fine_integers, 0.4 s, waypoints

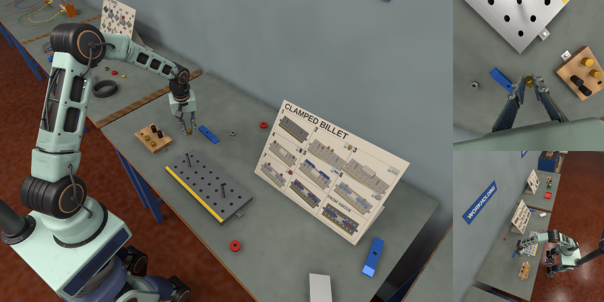R 564 64 75, 6 7 -100, -72 69 0, 20. Base. Camera -47 -609 869, 54 43 -73, 56 -82 -7
56368,6392,7539,-12007,28159,573,2040,0,0,0

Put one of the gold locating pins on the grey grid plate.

51249,-2732,8734,-15201,32694,-4375,0,1,-1,0
